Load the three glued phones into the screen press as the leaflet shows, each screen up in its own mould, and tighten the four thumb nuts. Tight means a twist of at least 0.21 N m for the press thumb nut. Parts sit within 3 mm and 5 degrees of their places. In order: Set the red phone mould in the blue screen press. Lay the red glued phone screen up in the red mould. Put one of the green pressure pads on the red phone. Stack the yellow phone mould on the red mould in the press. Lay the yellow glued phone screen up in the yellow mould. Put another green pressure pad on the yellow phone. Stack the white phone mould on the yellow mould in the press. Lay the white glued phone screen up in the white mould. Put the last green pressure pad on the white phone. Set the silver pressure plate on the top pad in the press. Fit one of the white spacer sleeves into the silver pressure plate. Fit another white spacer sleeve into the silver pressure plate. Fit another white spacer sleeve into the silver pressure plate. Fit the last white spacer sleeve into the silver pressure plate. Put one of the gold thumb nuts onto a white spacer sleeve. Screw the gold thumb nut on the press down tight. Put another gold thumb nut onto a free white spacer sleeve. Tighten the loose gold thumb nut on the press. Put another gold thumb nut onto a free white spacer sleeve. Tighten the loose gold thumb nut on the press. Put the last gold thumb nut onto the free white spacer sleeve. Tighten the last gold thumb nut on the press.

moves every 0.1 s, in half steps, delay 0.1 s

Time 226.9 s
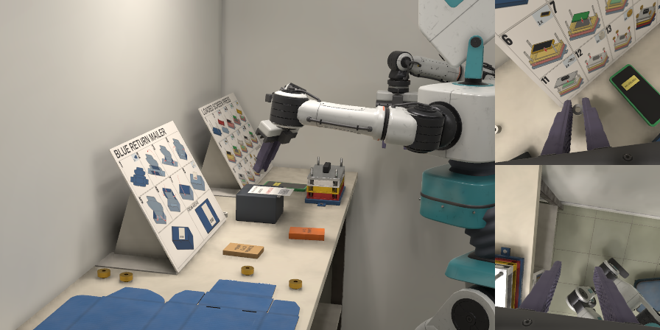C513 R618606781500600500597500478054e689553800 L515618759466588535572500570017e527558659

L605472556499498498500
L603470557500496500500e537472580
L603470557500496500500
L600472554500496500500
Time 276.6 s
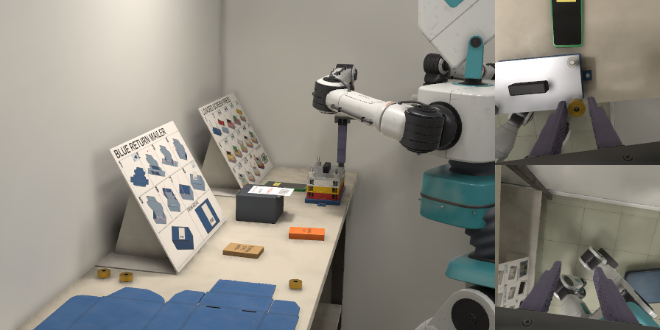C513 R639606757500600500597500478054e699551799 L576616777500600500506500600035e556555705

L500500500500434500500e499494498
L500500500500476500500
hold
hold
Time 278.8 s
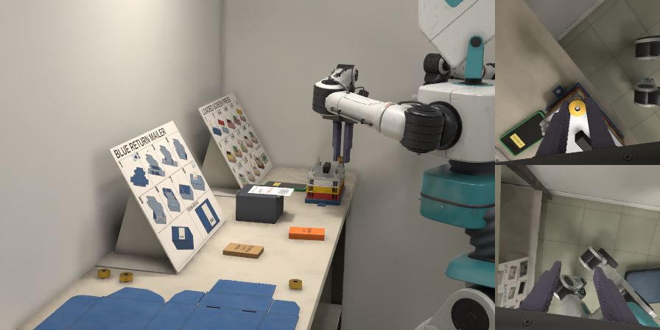C513 R639605756500600500597500478054e699551799 L576616777500600500564500423025e556557705

L501500504500618500500e503498501
L501500502500618500500
L501500502500616500500
L501500502500616500500
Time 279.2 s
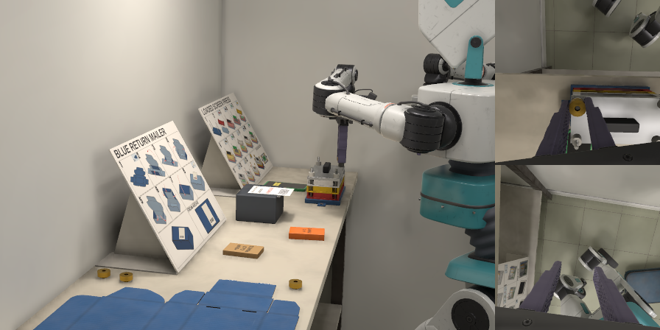C513 R639606757500600500597500478054e700551799 L576616777500600500484500401025e556558705

L501500502499616498500e503498501
L501500502499616498500
L501500502500616500500
L501500502500616500500
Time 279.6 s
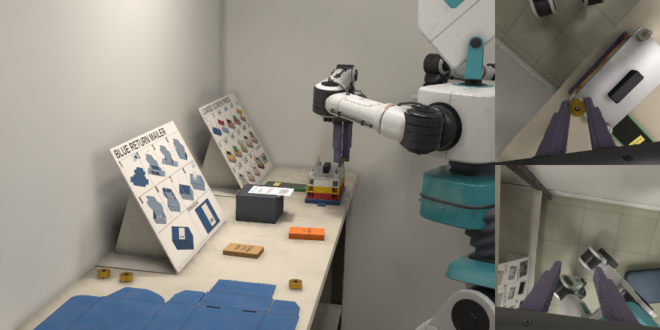C513 R639606757500600500597500477054e700552799 L576616777500600500415500447025e556558705

L501500502500608500510e499498498
L501500502500568500500
hold
L500500500500504500500
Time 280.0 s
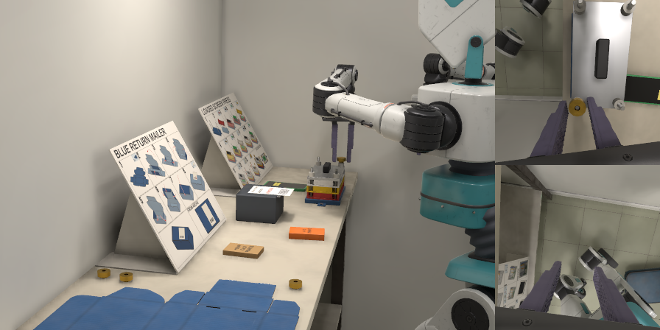C513 R639605756500600500597500478054e699551799 L576616777500600500400500505033e556558705

hold
hold
hold
L500500500500452500500
L500500500500406500500
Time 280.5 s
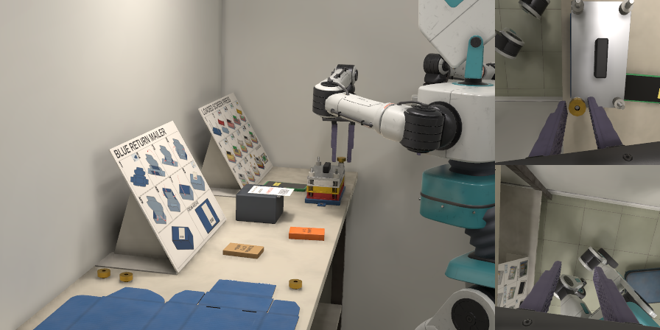C513 R639606757500600500597500478054e700551799 L576616777500600500400500507035e556558705

L500500500500388500500e499498498
L500500500500386500500
L500500500500386500500
L500500500500386500500e499498498
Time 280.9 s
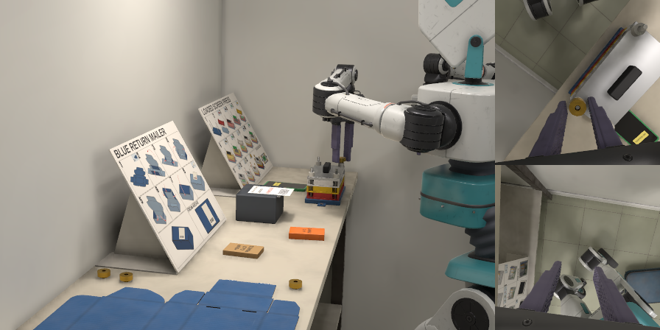C513 R639605757500600500597500478054e700551799 L576616777500600500423500436035e556558705

L500500500500386500500
L500498500500386500500e499496498
L500500500500388500500
L500500500500388500500e499494498
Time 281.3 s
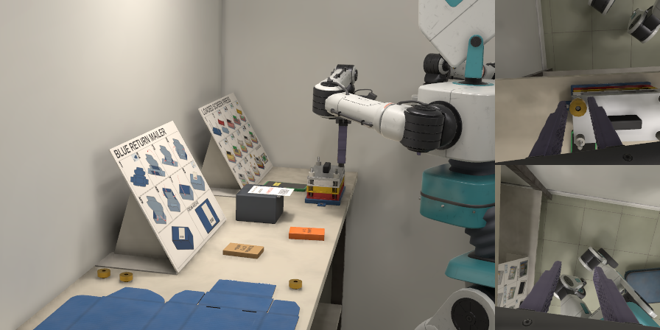C513 R639606757500600500597500478054e700551799 L576616777500600500487500401035e556558705

L500502500500386500500
L500500500500386500500
L500500500500386500500e503494503
L500500500500386500500
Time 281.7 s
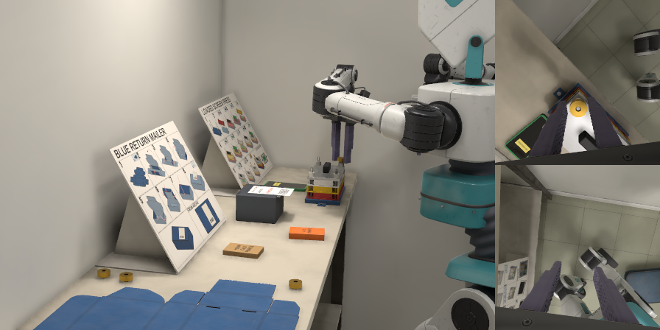C513 R639606757500600500597500478054e700551799 L576616777500600500574500432035e556558705

L500498500500386500500
L500498500500386500500
L500500500499386498500e500496500
L500502500499388498500
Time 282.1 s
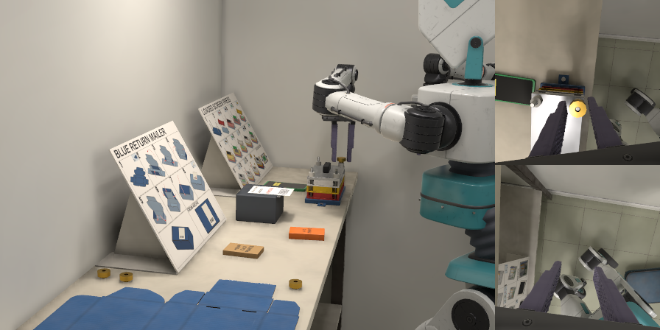C513 R639605757500600500597500477054e700551799 L576616777500600500599500511035e556557705

L498500501500388500500
L500500500500386500500e499496498
L500500500500386500500
L500500500500386500500
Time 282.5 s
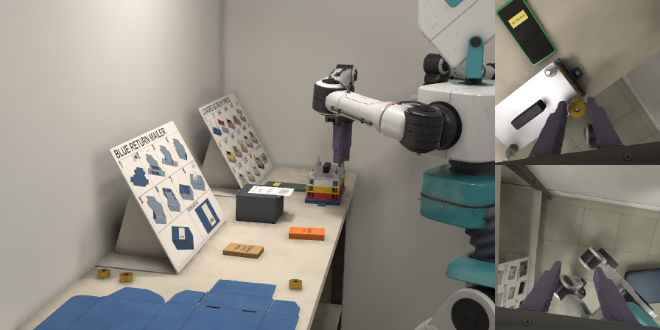C513 R639606757500600500597500478054e699551799 L576616777500600500557500582035e556556705

L502500499500386500500e499496498
L502500499500386500500
L500500500500386500500e499494496
L500500500500394500481
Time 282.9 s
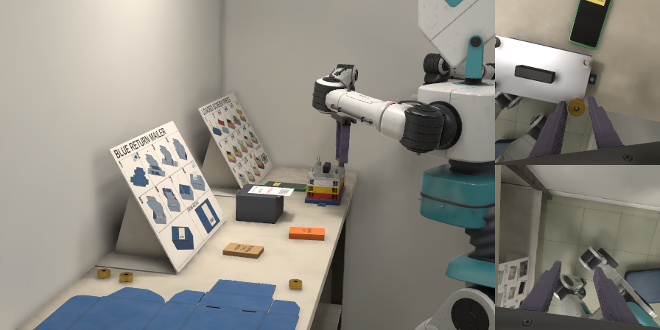C513 R639605757500600500597500478054e700551799 L576616777500600500476500597035e556556705

L498500501500434500500
L500500500
L500500500500496500500
hold
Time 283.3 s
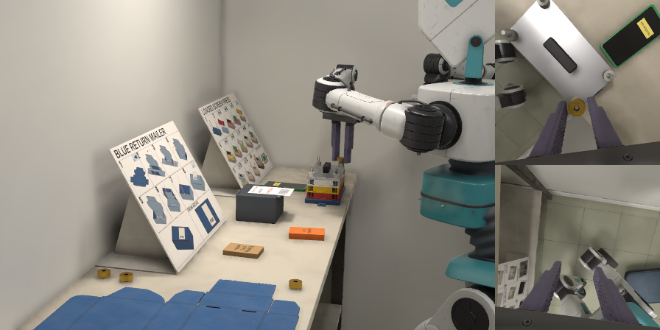C513 R639606757500600500597500478054e700551799 L576616777500600500432500573026e556555705

hold
hold
hold
L498500501500548500500
L498500501502596499500e497498497
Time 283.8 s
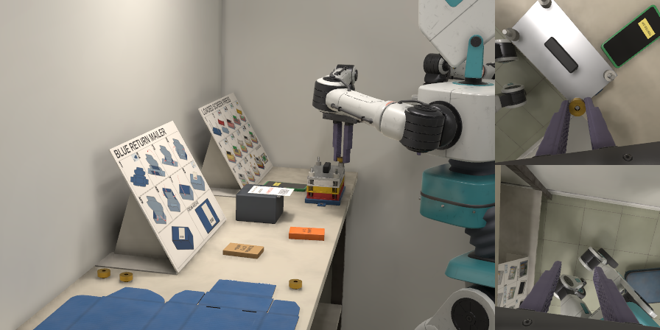C513 R639606757500600500597500478054e700551799 L576616777500600500434500576025e556555705

L498500501502614499500
L499500503500614500500
L499500503500614500500
L499500503502616499500e498502501
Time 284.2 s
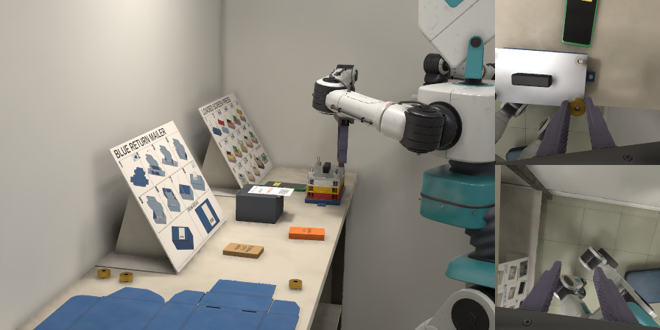C513 R639605756500600500597500478054e700551799 L576616777500600500511500599025e556556705

L499500503502616499500
L499500503500616500500
L499500504502616499500e499500498
L499500504502616499500
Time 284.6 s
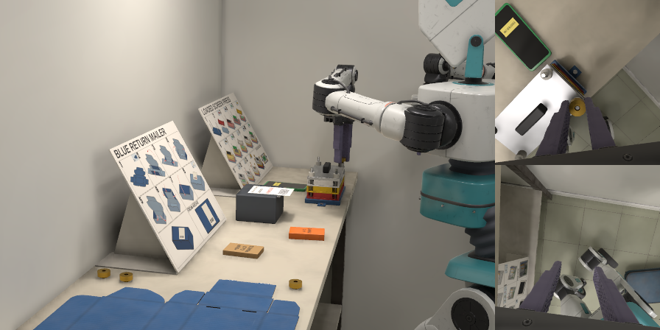C513 R639606756500600500597500478054e700551799 L576616776500600499582500557025e556557705

L499500504502616499500
L499500504502616499500
L499500504502616499500e501498502
L499500504500616500500
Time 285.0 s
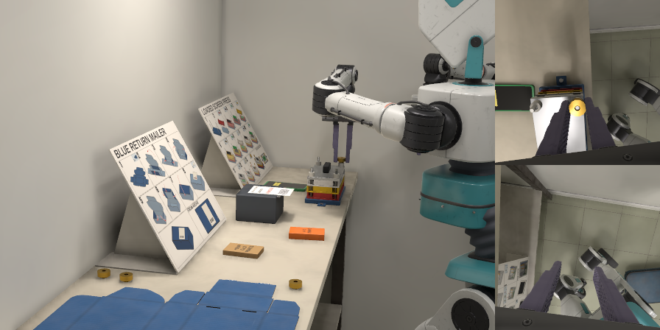C513 R639605756500600500597500478054e700551799 L576616776500600500597500475025e556558705

L501500504500616500500
L501500504501614497500
L501500504501616497500e501498502
L501500504500616500500
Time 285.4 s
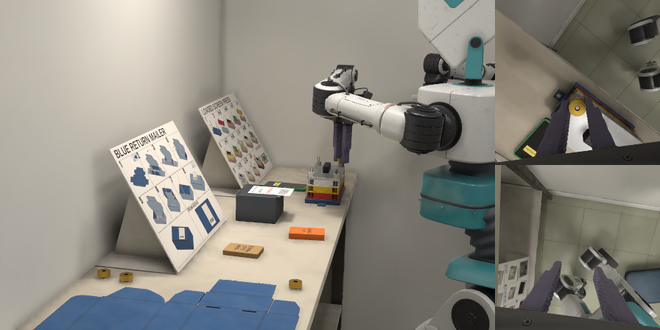C513 R639605757500600500597500478054e700551799 L576616776500600500545500411025e556558705

L501500504500616500500
L501500504500616500500
L501500504500616500500e499502498
L501500502500616500500
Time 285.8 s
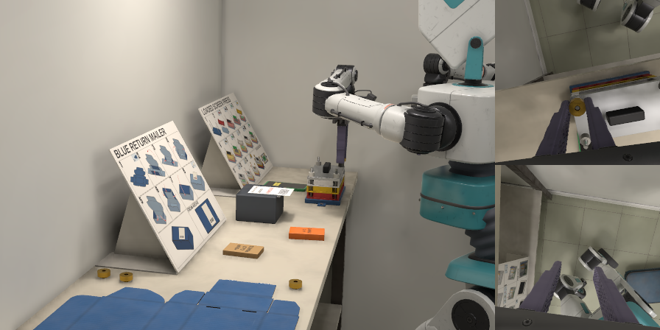C513 R639605756500600500597500478054e699552799 L576616777500600500473500404025e556559705

L501500502500616500500
L501500502500616500500e503496503
L501500502500614500500
L501500502500606500510
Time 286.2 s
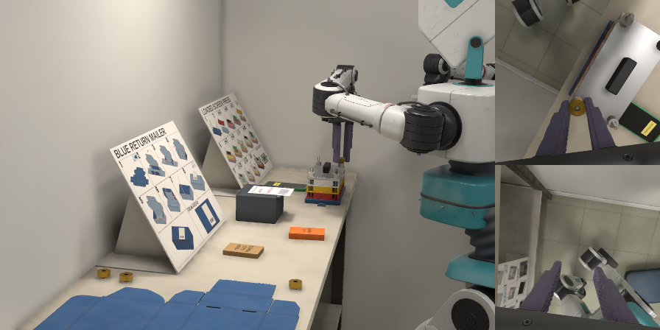C513 R639606756500600500597500477054e700551799 L576616777500600500409500458025e556558705

L500500500500566500500
L500500500500524500500
hold
hold
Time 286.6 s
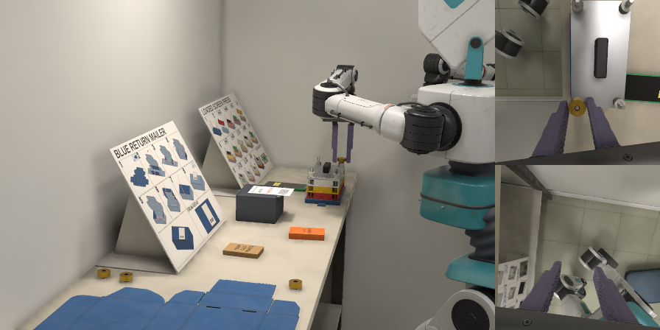C513 R639605757500600500597500477054e700552799 L576616777500600500400500508036e556559705

hold
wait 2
L500500500500454500500
L500500500500406500500e500494500
L500500500500388500500
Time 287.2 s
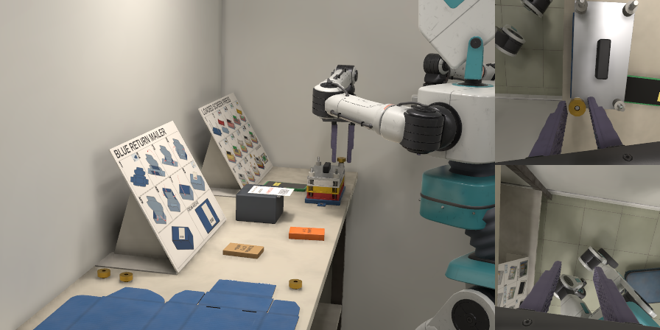C513 R639606757500600500597500478054e699552799 L576616777500600500400500494035e556559705

L500498500500388500500
L500500500499388498500
L500500500500386500500e499494498
L500500500500386500500
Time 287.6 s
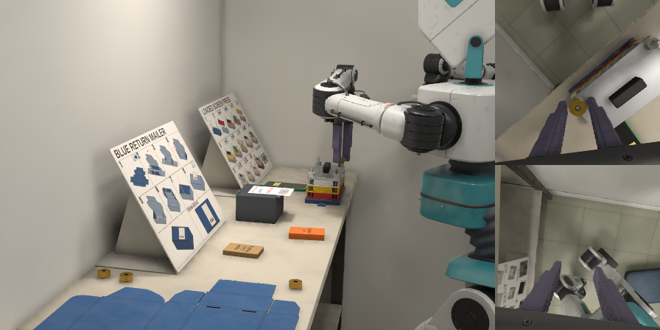C513 R639606757500600500597500478054e700551799 L576616777500600500437500422035e556559705

L500500500500388500500
L500502500500388500500
L500500500500386500500e503492503
L500500500500386500500
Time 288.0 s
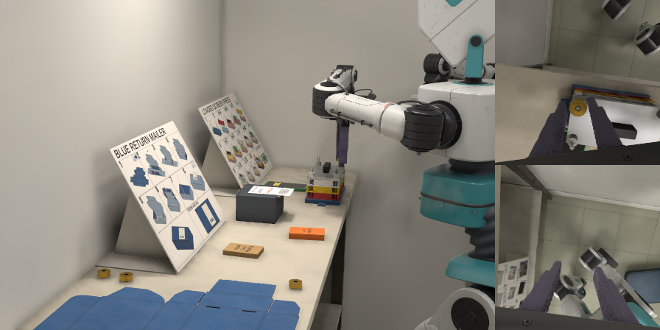C513 R639606757500600500597500478054e700551799 L576616777500600500517500401035e556559705

L500498500500388500500
L500498500500388500500
L500500500500388500500e500498500
L500502500499388498500
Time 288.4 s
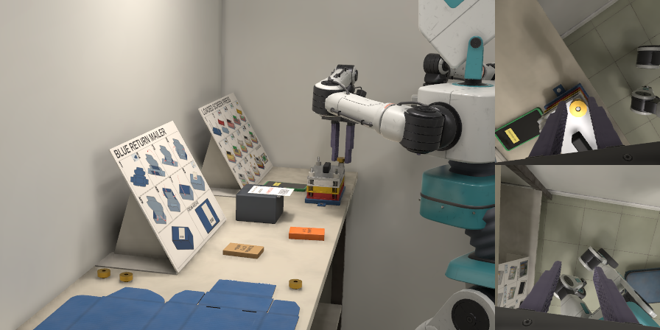C513 R639605757500600500597500477054e700551799 L576616777500600500585500447035e556558705

L500500500499386498500e499496498
L500500500500386500500
L500500500500388500500
L500500500500388500500e503492501
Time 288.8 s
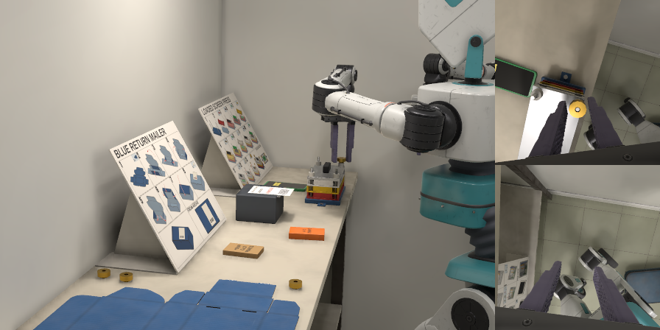C513 R639606757500600500597500478054e700551799 L576616777500600500596500529035e556557705

L500500500500386500500
L500498500500386500500
L500500500499388498500
L500502500500388500500e499496498
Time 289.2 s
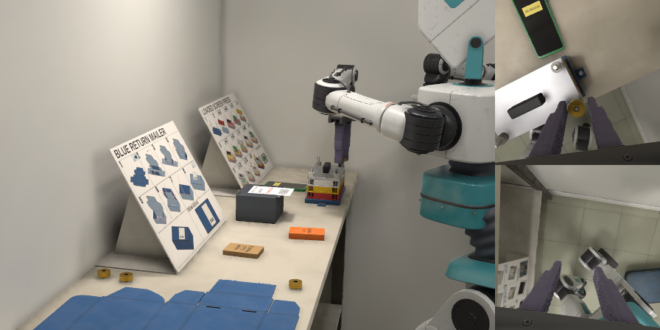C513 R639606757500600500597500477054e700551799 L576616777500600500542500591035e556556705

L500502500500388500500
L500500500500388500500
L500500500500394500481e499496496
L500500500500434500500
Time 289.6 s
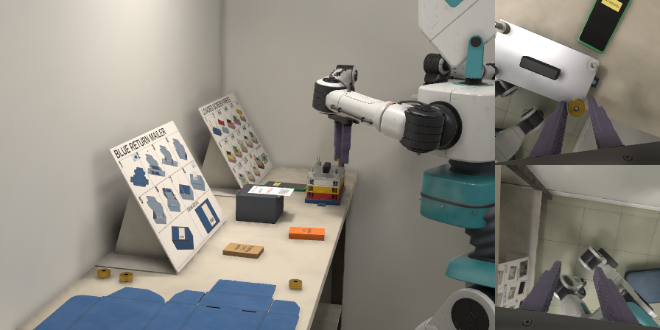C513 R639606756500600500597500478054e700551799 L576616777500600500460500592035e556556705

L500498500500476500500
hold
hold
hold
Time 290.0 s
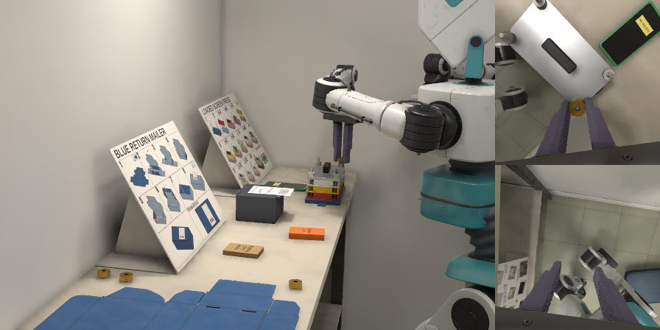C513 R639606756500600500597500478054e700551799 L576616777500600499435501576025e556555705

L499500503502550499500
L499500503502600499500e500498500
L499500503502620499500
L499500503502622499500
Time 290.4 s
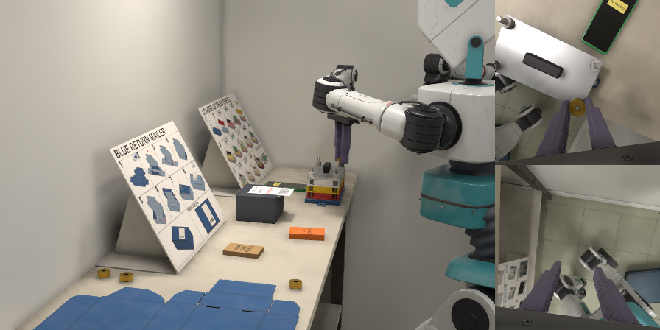C513 R639606756500600500597500477054e700551799 L576616777500600499475501597025e556555705

L499500503502622499500
L499500503502622499500e498502501
L499500503502622499500
L499500503502622499500
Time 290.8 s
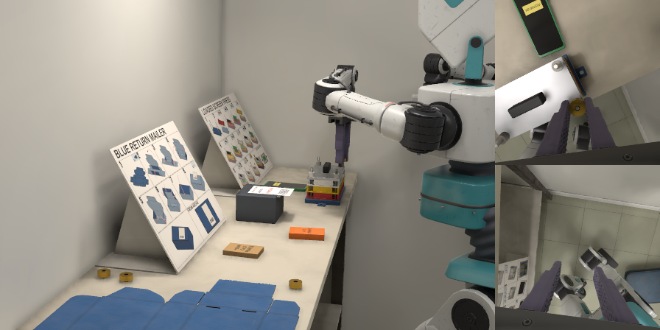C513 R639605756500600500597500478054e700551799 L576616776500600500560501580025e556556705

L499500504502624499500e501500502
L499500504502624499500
L499500504500622500500
L499500504499622498500
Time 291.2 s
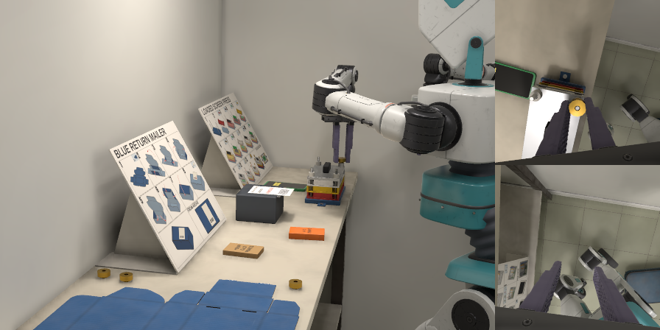C513 R639606756500600500597500478054e700552799 L576616776499600500600501502025e556557705

L499500504501622497500e501498502
L499500504502622499500
L501500504502622499500
L501500504502622499500
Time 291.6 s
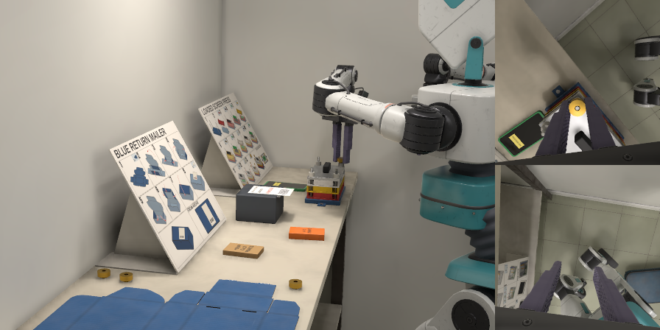C513 R639606756500600500597500478054e699552799 L576616776500600499564500423025e556557705

L501500504502622499500e497500499
L501500504499624498500
L501500504499624498500
L501500504502622499500
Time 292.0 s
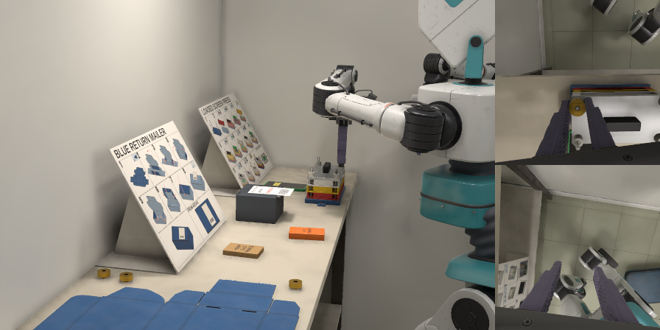C513 R639605756500600500597500478054e699551799 L576616777500600499480499402025e556558705

L501500502502622499500e497498499
L501500502502622499500
L501500502500620500500
L501500502499612498510
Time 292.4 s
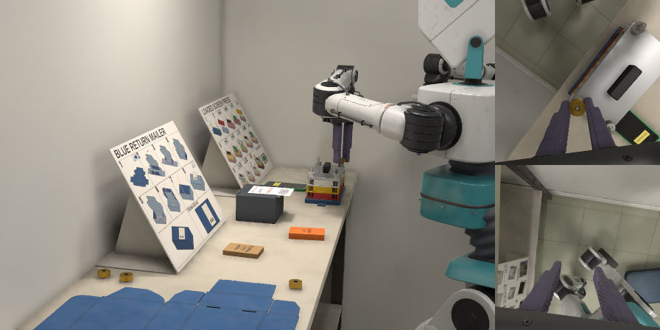C513 R639606757500600500597500478054e700551799 L576616777499600500410499455025e556558705

L501500502499570498500
L501500502500526500500
hold
L500500500
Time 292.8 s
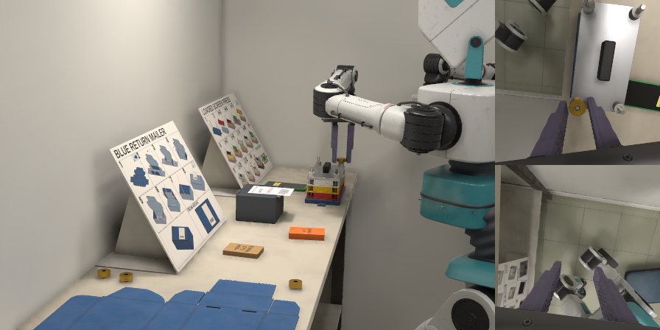C513 R639606757500600500597500478054e700551799 L576616777500600500400500497035e556559705

hold
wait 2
L500500500500452500500e499490496
L500500500500406500500
L500498500500388500500
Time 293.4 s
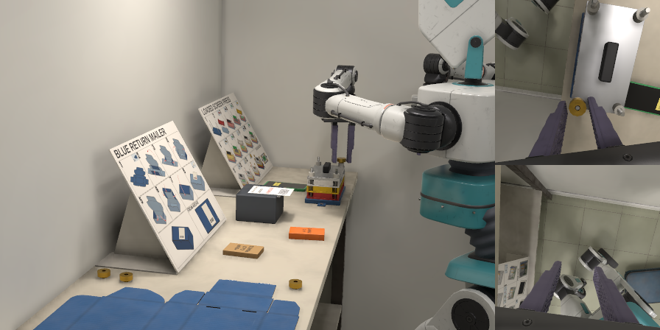C513 R639606757500600500597500478054e700551799 L576616777500600500401500483035e556559705

L500500500500386500500
L500502500500386500500e500498500
L500502500500386500500
L500500500500386500500
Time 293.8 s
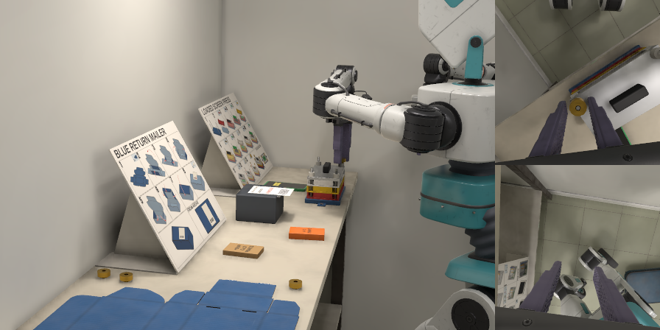C513 R639606757500600500597500478054e700551799 L576616777500600500447500415035e556559705

L500500500500386500500e500494500
L500500500500386500500
L500498500500386500500
L500500500500386500500
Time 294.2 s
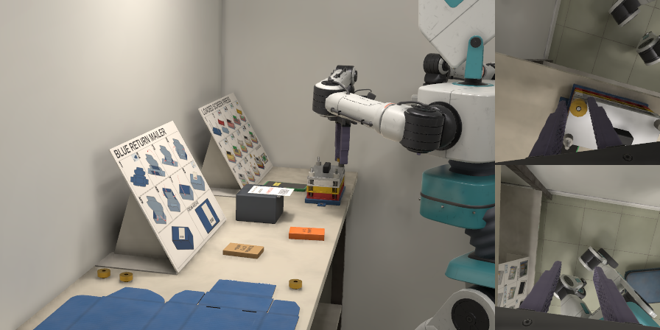C513 R639605757500600500597500478054e700551799 L576616777500600500529500404035e556558705

L500500500500386500500e500496500
L500500500500386500500
L499500498500386500500
L499500498500386500500e501494502
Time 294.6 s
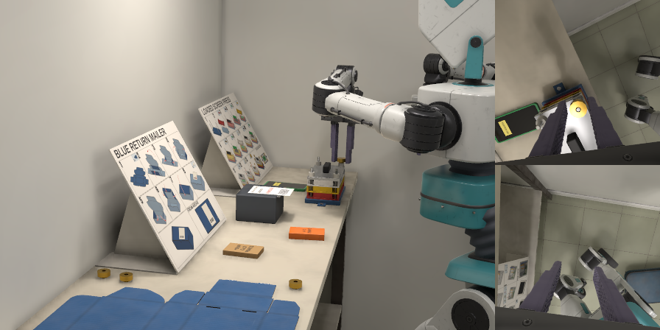C513 R639606757500600500597500478054e700551799 L576616777500600500587500450035e556558705

L500500500500386500500
L501498502500386500500
L500500500499386498500
L500500500499386498500e499496498
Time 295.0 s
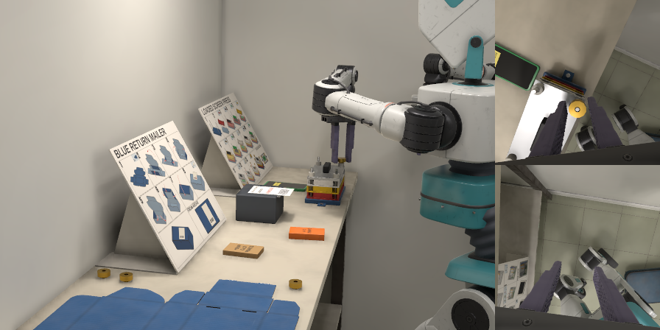C513 R639606757500600500597500478054e700551799 L576616777500600500591500542035e556557705

L500500500500386500500
L500500500500386500500
L502502499500394500481e499496496
L500500500500434500500
